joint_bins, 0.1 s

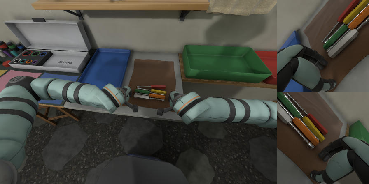R joints 71 49 -64 136 78 -126 136, 442 -93 18, 0 -1 -100, 100 -1 0, 32, tips 13 17 104, 18 62 105, 4 62 105. L joints 73 57 -68 138 73 -115 130, 445 116 18, 0 0 -100, -100 2 0, 34, tips 13 -16 104, 18 -63 106, 4 -62 106. Torso joints 140. Base. Head 9 41. Camera 213 13 454, 54 11 -83, 14 -99 -4

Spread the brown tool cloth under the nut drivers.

128 128 128 128 128 128 128 104 128 128 128 128 128 128 128 128 128 128 128 128 128 127 128 128 111 128 128 128 128 128 128 128 128 128 128 128 128 128 128 128
